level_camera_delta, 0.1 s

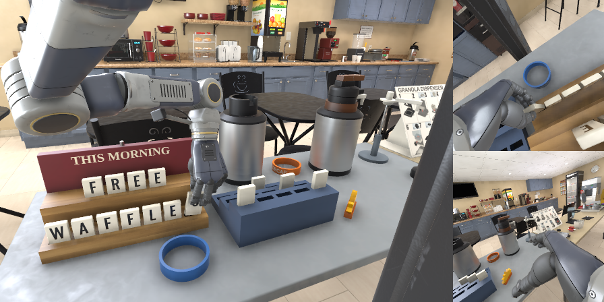R 475 124 370, -53 58 62, 58 -28 77, 96, tips 15 -12 123, 21 106 124, 4 106 125, -13 107 122, -28 104 102. L -65 339 529, -21 96 21, -36 -27 89, 8, tips 15 -35 125, 25 -57 126, 6 -58 125, -10 -43 56, -22 -42 50. Base. Camera 1173, 1 39 92, 100 -2 0

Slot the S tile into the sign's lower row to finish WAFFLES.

R500500500500500500500 L502502501500500500492t502488497i498507497m500506497r500500500l501501500 B500500500
